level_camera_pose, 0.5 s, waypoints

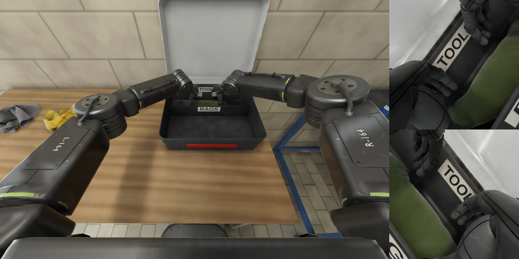R 112 486 568, -1 100 5, -28 -6 96, 58, tips 12 4 104, 18 74 105, 3 75 105, -11 75 102, -23 76 91. L -7 487 569, 1 100 5, -34 5 -94, 57, tips 13 -4 105, 18 -74 105, 3 -74 106, -11 -74 102, -23 -76 91. Base. Head 0 52. Camera 548, 0 79 61, 100 0 0
R528622392499600505472494596058t500500500i500500500m500500500r500500500l500500500 L498622392501600505466505406057t500500500i500500500m500500500r500500500l500500500 B500500500 E500500

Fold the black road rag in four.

R539594390500600501470499595058t500499500 L488594390500600501467501406058t500499500
